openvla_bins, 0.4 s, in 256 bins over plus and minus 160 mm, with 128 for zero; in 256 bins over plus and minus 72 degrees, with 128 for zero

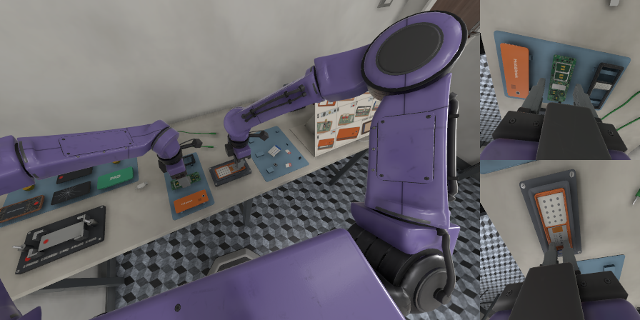R -4 10 632, 0 58 81, -40 -74 53, 14. L -210 62 596, 0 58 81, -40 -74 53, 57. Base. Head -17 54. Camera 1411, 0 -58 -81

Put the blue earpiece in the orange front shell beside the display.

128 131 132 128 128 128 31 128 132 133 128 128 128 136 128 128 128 128 128
